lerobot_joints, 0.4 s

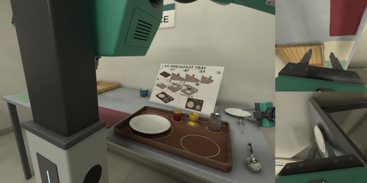R joints 54 66 -111 70 -136 -42 -63, 570 -487 30, 72 59 -38, -29 -24 -93, 33. L joints 69 87 -86 136 -115 88 -54, 370 433 243, 6 25 -97, -96 26 0, 62. Torso joints 789. Base. Camera -328 -342 335, 84 49 -25, 50 -86 0
{"right_j1.pos": 53.6, "right_j2.pos": 65.8, "right_j3.pos": -111.2, "right_j4.pos": 70.0, "right_j5.pos": -136.4, "right_j6.pos": -42.5, "right_j7.pos": -62.8, "right_grip.pos": 30, "left_j1.pos": 69.4, "left_j2.pos": 87.3, "left_j3.pos": -85.8, "left_j4.pos": 136.3, "left_j5.pos": -114.7, "left_j6.pos": 88.2, "left_j7.pos": -53.7, "left_grip.pos": 57, "t1.pos": 789.3, "forward.pos": 0.0, "left.pos": 0.0, "turn_left.pos": 0.0}

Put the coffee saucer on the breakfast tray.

{"right_j1.pos": 53.8, "right_j2.pos": 65.3, "right_j3.pos": -111.0, "right_j4.pos": 69.9, "right_j5.pos": -136.3, "right_j6.pos": -42.1, "right_j7.pos": -62.7, "right_grip.pos": 30, "left_j1.pos": 69.4, "left_j2.pos": 87.3, "left_j3.pos": -85.8, "left_j4.pos": 136.4, "left_j5.pos": -114.7, "left_j6.pos": 88.2, "left_j7.pos": -53.7, "left_grip.pos": 57, "t1.pos": 789.2, "forward.pos": 0.0, "left.pos": 0.0, "turn_left.pos": 0.0}
